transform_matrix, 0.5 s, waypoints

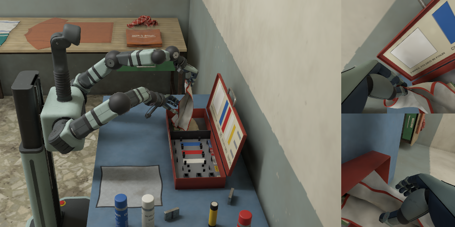R 571 102 119, 79 0 -61, 2 100 3, 58, tips 12 4 105, 17 75 105, 3 75 105, -10 76 102. L 643 109 250, 4 1 -100, -94 -34 -4, 0, tips 9 -31 105, 16 -39 104, 3 -42 108, -11 -38 102. Base. Camera 382 -1614 1132, 8 85 -52, 100 -8 3
right matrix: -0.610 0.020 0.792 0.571 0.035 0.999 0.002 0.102 -0.792 0.029 -0.610 0.119; gripper: 0.058; thumb: 0.012 0.004 0.105; index: 0.017 0.075 0.105; middle: 0.003 0.075 0.105; ring: -0.010 0.076 0.102
left matrix: 0.343 -0.939 0.036 0.643 -0.939 -0.343 0.011 0.109 0.002 -0.038 -0.999 0.250; gripper: 0.000; thumb: 0.009 -0.031 0.105; index: 0.016 -0.039 0.104; middle: 0.003 -0.042 0.108; ring: -0.011 -0.038 0.102
base: 0.000 0.000 0.000

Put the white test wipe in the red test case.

right matrix: -0.610 0.020 0.792 0.594 0.036 0.999 0.002 0.103 -0.791 0.029 -0.611 0.102; gripper: 0.059; thumb: 0.013 0.003 0.105; ring: -0.010 0.077 0.102
left thumb: 0.014 -0.048 0.100; index: 0.016 -0.032 0.102; middle: 0.004 -0.034 0.104
